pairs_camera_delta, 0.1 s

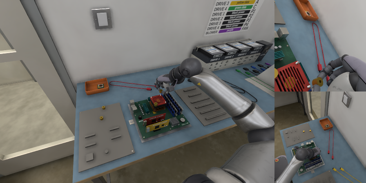R 114 2 590, 0 74 67, -58 -55 60, 4, tips 14 26 90, 16 49 92, 6 37 54, -8 35 49. Base. Head -30 42. Camera 476, 0 -74 -67

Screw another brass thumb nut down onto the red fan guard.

position x=+3 y=+6 z=+6 rotation rx=+0.0 ry=+0.2 rz=-0.1 grip=-4 thumb thumb_x=+1 thumb_y=+3 thumb_z=-2 index index_x=+1 index_y=-3 index_z=-2 middle middle_x=+0 middle_y=+0 middle_z=+0 ring ring_x=+0 ring_y=+0 ring_z=+0 | base forward=+0 left=+0 turn_left=+0.0 | head pan=-0.1 tilt=+0.0
